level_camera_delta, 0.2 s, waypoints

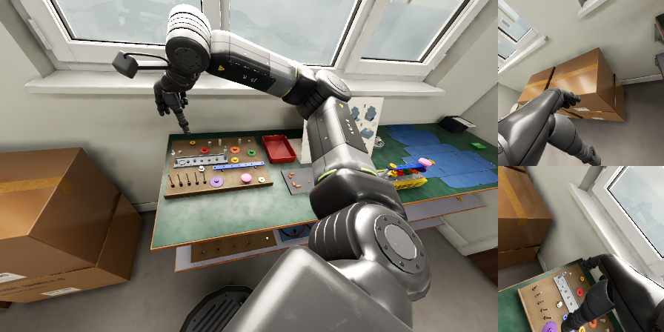R -176 267 401, 0 100 0, -71 0 70, 96, tips 15 -12 123, 24 105 124, 6 106 125, -10 40 72, -21 38 68. L -447 313 16, 0 100 0, 71 0 -70, 96, tips 15 12 123, 21 -106 124, 4 -106 125, -13 -107 122, -28 -104 102. Base. Head -46 41. Camera 560, 8 73 68, 99 -10 0

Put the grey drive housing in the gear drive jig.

R500500500500500500500t500500500i500498500m500499500r500501496l500501494 L500500500500500500500 B500500500
